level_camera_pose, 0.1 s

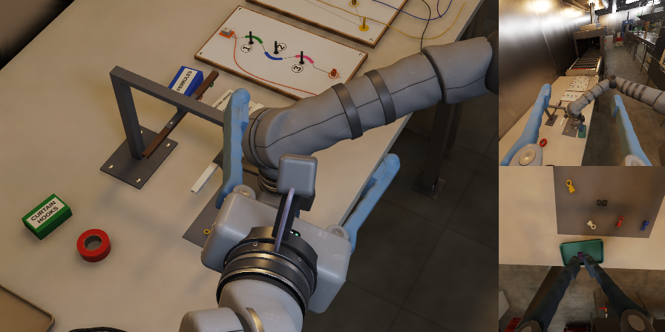R 9 1093 683, 5 100 -3, 33 1 94, 9. L 27 538 437, 23 24 94, 90 31 -30, 124. Camera 1142, -4 79 61, 100 5 0
R502773421505600497533501594009 L507635359523524594590531470124

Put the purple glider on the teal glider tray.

R503775421505600497533501594000
